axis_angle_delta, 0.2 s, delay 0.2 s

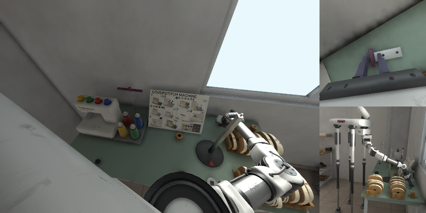R 924 -153 762, 48 3 -88, 3 -100 -2, 27. Base. Head 29 46. Camera 241 39 1480, 61 33 -72, 48 -88 0

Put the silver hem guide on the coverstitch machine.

position: 0.0 0.1 0.0; gripper: 0.0
